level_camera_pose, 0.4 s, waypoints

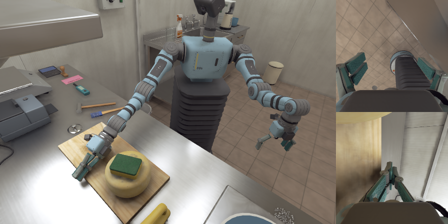R -299 596 359, -49 41 -77, -22 -91 -34, 0. L 500 595 517, 0 100 0, -100 0 -8, 120. Camera 639, 3 62 78, 100 -5 0
R425649340451541423478409466000 L625649379500600500400500492120

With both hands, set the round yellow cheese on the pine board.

R426651340
